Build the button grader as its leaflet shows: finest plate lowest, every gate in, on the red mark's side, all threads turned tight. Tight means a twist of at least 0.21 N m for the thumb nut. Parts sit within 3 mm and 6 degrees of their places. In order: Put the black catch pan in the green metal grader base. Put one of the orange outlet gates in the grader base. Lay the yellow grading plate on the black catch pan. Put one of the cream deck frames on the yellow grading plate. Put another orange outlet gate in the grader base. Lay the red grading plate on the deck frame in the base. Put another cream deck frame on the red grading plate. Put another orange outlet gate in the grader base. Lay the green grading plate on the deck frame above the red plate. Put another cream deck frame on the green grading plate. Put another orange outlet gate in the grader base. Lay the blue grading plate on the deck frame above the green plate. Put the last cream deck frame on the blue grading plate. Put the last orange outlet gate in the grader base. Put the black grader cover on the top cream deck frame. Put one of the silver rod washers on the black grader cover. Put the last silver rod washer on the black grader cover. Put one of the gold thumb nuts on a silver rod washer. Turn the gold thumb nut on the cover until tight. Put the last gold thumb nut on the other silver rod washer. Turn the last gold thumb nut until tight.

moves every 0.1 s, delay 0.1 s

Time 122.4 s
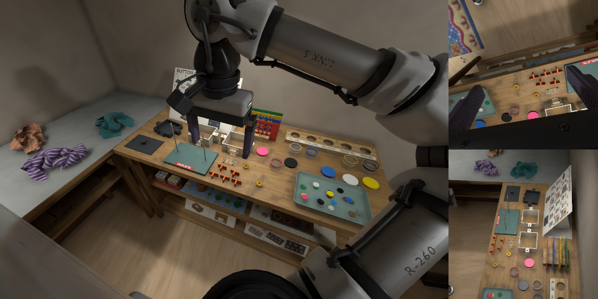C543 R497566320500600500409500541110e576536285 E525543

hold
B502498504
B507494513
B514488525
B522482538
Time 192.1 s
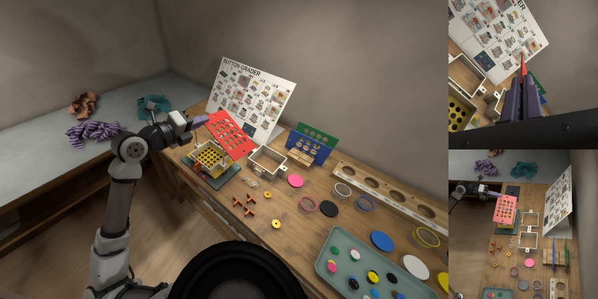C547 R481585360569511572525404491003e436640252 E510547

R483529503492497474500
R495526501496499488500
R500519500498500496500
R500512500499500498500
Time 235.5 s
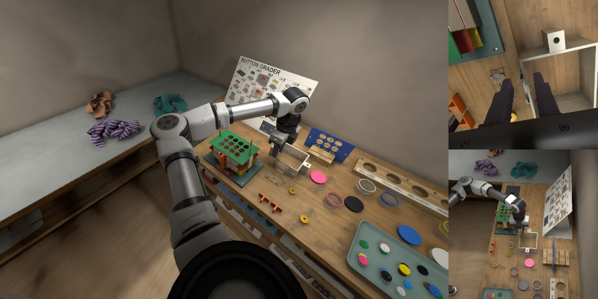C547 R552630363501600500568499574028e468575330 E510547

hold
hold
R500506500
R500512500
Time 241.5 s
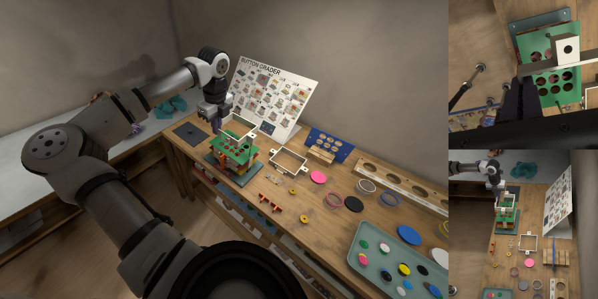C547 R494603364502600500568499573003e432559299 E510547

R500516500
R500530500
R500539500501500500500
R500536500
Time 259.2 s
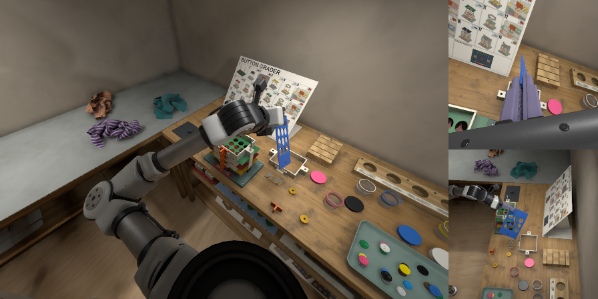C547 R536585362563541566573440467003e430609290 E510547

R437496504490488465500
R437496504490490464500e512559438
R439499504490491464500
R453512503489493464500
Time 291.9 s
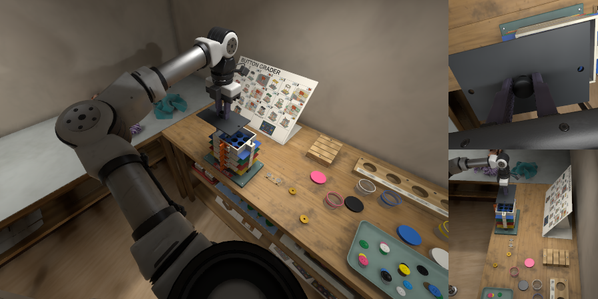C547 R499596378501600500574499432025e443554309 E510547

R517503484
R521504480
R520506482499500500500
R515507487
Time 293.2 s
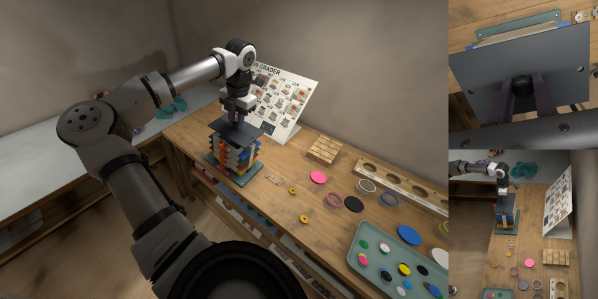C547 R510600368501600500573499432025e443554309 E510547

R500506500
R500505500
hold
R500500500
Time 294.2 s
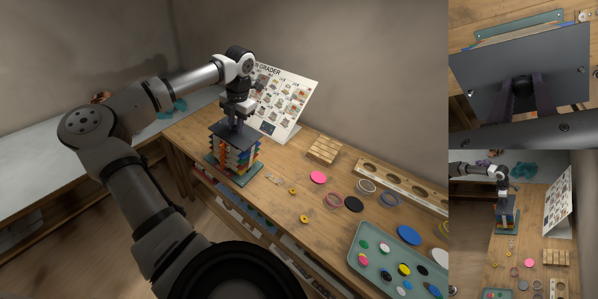C547 R510604368501600500573500432025e442556309 E510547

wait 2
R500500500
hold
R500500500500500500515
hold
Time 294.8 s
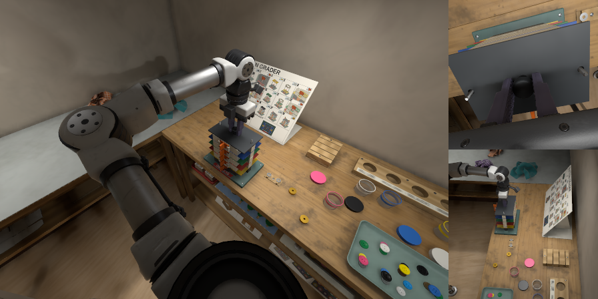C547 R510606368501600500573499432025e442557309 E510547

hold
hold
hold
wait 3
R500490500
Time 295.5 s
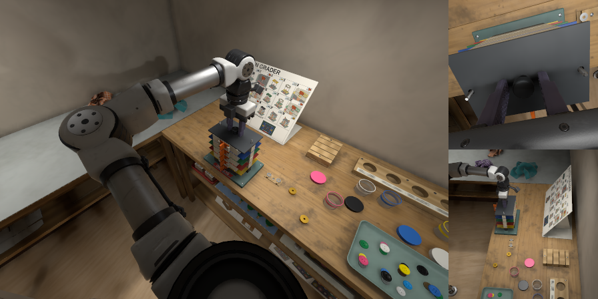C547 R510606368501600500573500432040e442557309 E510547

R503480498500500500490
R517482490
R533492482
R545501475
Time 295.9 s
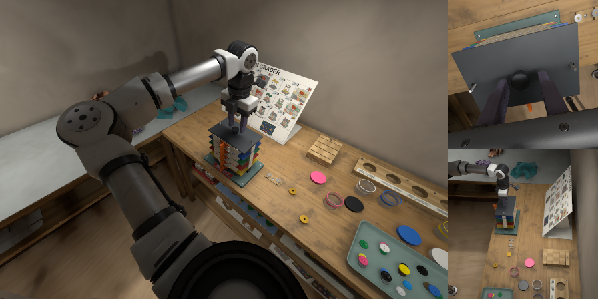C547 R515600365501600500573500432030e445553311 E510547

R551506472
R553508470
R553508470
R549512472
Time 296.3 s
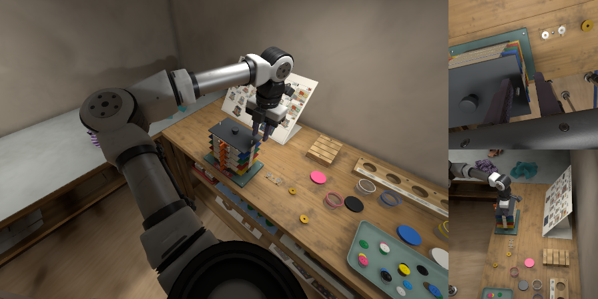C547 R536602353501600500573500432030e455550318 E510547

R543518476
R532529482
R521539488500499500500
R511550493
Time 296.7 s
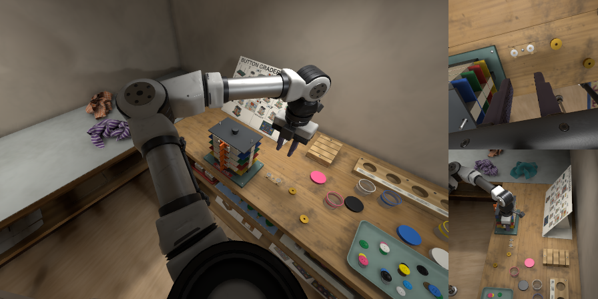C547 R552612344500600500573500432030e465553325 E510547

R504555498e501528509
R500547500500500499500
R500534500
R500520499
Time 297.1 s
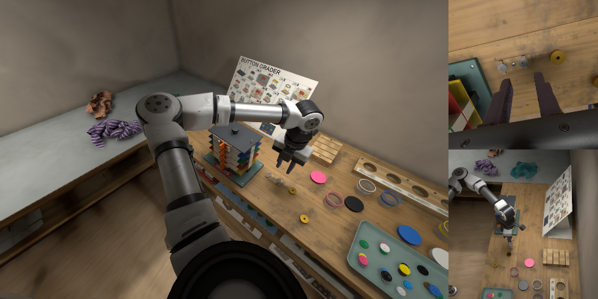C547 R554632343501600500574499433030e466562327 E510547

R500512500
R500506500
hold
R500500500
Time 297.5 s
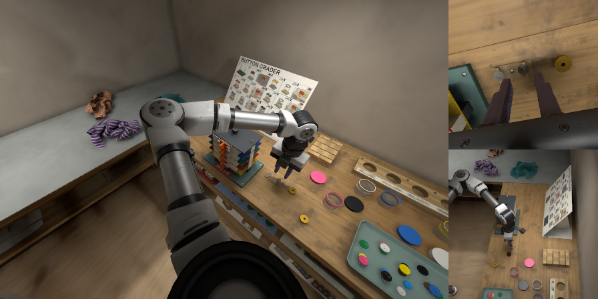C547 R554636343501600500574499433030e466564328 E510547

hold
hold
R499506500
R499513500
R499517499
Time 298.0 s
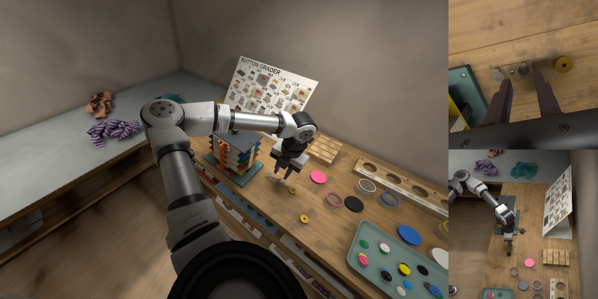C547 R554639343501600500574499433030e466565328 E510547

R500517500
R500514500500501500500
R500511500
R500510500
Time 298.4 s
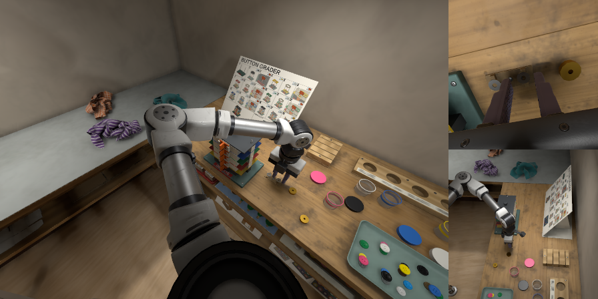C547 R554645343501600500573499432030e466568329 E510547

R500509500
R500506500
hold
hold
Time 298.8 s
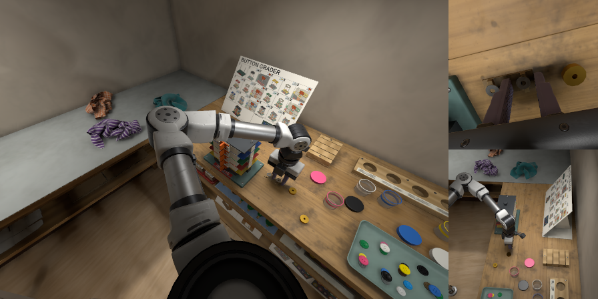C547 R554648343501600500573499432030e467569329 E510547

R500500500500500500495
hold
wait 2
R500500500500500500495
hold
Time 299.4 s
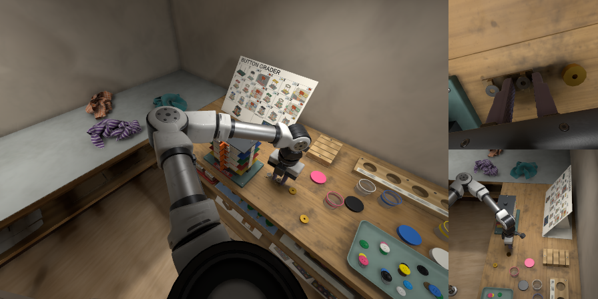C547 R554648343501600500573499432025e467569329 E510547

R500500500500500500495
hold
R500500500500500500495
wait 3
R498487500
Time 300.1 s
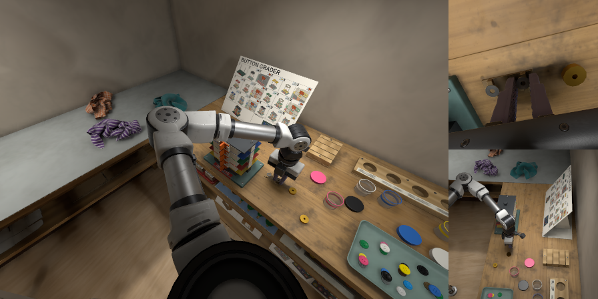C547 R554648343501600500573499432017e467569329 E510547

R495472501
R485459503
R475452506
R468447508
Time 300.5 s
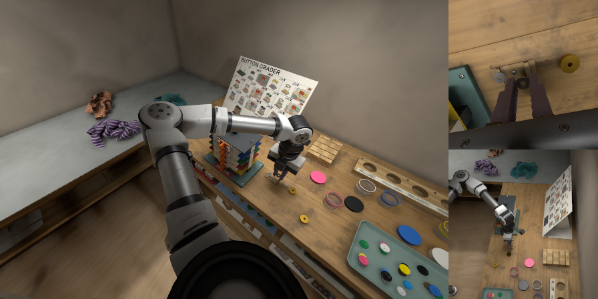C547 R550635344501600500573499432017e460561324 E510547

R466446507499500501500e474478478
R466447507
R466447508
R466448508499500501500
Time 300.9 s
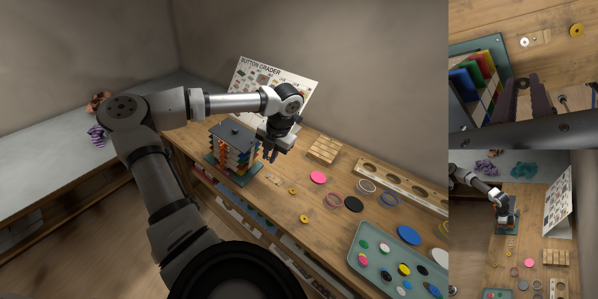C547 R536613347501600500573500432017e450552315 E510547

R469453507
R479475505
R489499503
R496508501
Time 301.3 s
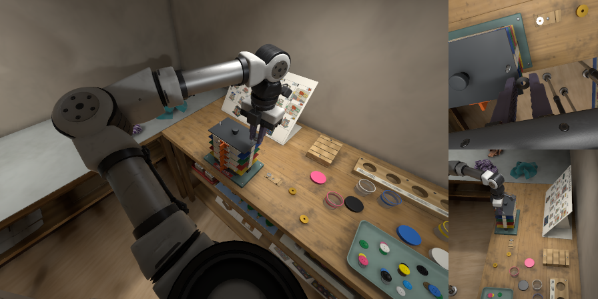C547 R525598349500600500573500432017e445548309 E510547

hold
R500501500
hold
hold
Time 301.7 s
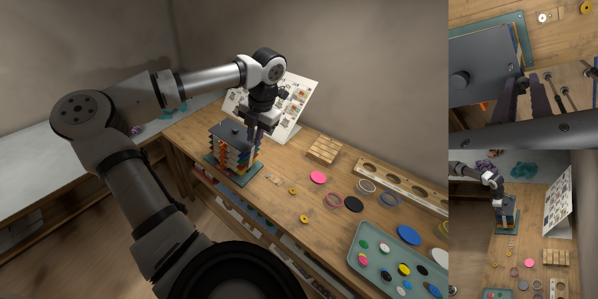C547 R524600350500600499573500432017e445549309 E510547

hold
R500501505
R499503511
R499507513
R500508511
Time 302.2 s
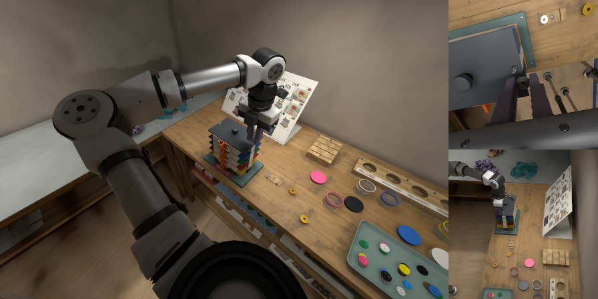C547 R524601352500600499573500432017e445550310 E510547

R500506507
hold
hold
hold
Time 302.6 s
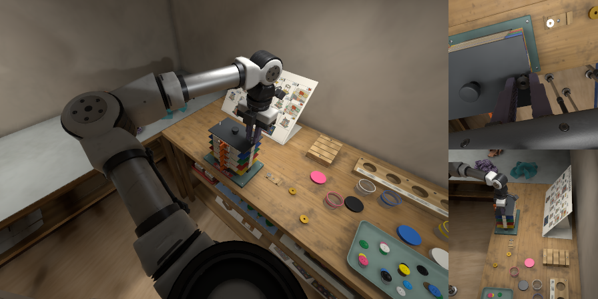C547 R524603355500600499573500432017e446551311 E510547

R500501500501501500500
R500503500
R500505500
R500505500
R500504500
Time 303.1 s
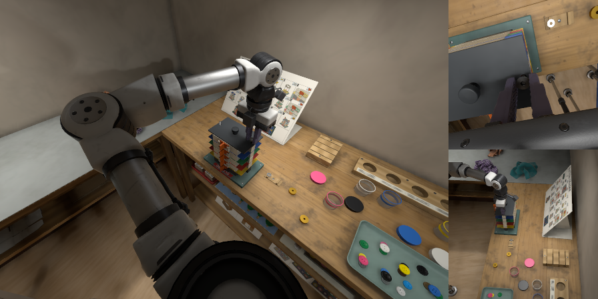C547 R524604355500600500573500431017e446551311 E510547

R500499500
hold
hold
hold
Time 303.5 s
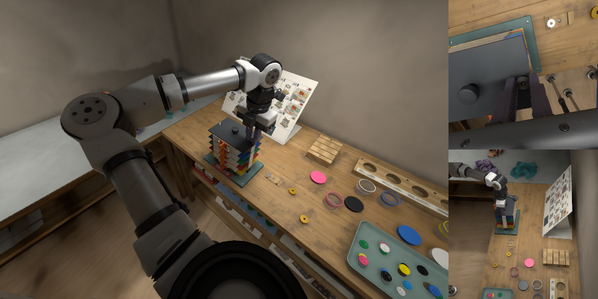C547 R524604355500600500573500431017e446551311 E510547

hold
hold
R501498500
R501497499
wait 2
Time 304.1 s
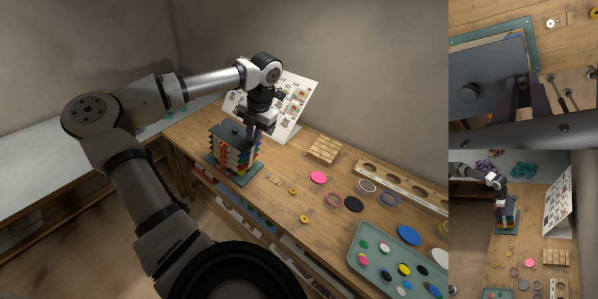C547 R524603355500600500572500431017e446551311 E510547

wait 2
R500502501500499500500
R500504501
R500504500
R500500500
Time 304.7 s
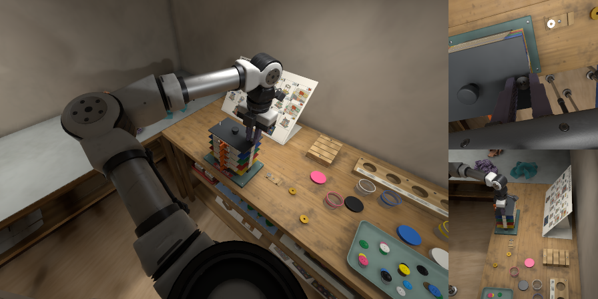C547 R524604355500600500573500432018e446551311 E510547

hold
hold
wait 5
R499500499
R500501499
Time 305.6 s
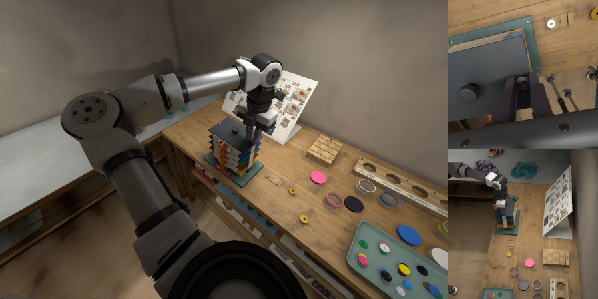C547 R524604355500600500573500432017e446551311 E510547

R500501499500500499500
R501501500
hold
hold
